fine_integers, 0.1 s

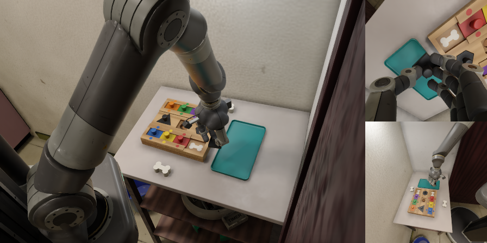R 489 219 123, 7 5 -100, -6 100 5, 17, tips 0 -19 175, 30 15 177, 0 22 179, -30 15 176. Base. Camera 234 -392 914, 16 67 -72, 93 -36 -12
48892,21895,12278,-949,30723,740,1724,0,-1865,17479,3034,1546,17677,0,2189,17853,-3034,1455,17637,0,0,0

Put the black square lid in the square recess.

47168,26873,12265,-273,30780,822,247,0,-1320,17277,3034,1534,17682,0,1437,17627,-3034,1503,17621,-1,0,1
